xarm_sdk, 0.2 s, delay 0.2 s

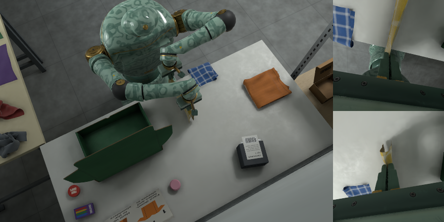R 569 56 941, 2 1 -100, 3 -100 -1, 2. L 374 55 940, 0 1 -100, 3 -100 -1, 2. Base. Camera 1016 -223 2210, -35 13 -93, 44 89 -5
right.set_servo_cartesian([569.4, 56.2, 940.9, -179.3, -1.1, 1.5])
right.set_gripper_position(14)
left.set_servo_cartesian([374.1, 55.1, 940.2, -179.2, 0.1, 1.5])
left.set_gripper_position(14)
base.move(0.0, 0.0, 0.0)

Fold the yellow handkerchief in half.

right.set_servo_cartesian([558.0, 89.1, 947.4, -178.0, -1.0, 1.5])
right.set_gripper_position(0)
left.set_servo_cartesian([361.9, 87.1, 947.6, -177.8, -0.1, 1.5])
left.set_gripper_position(0)
base.move(0.1, -0.1, 0.0)
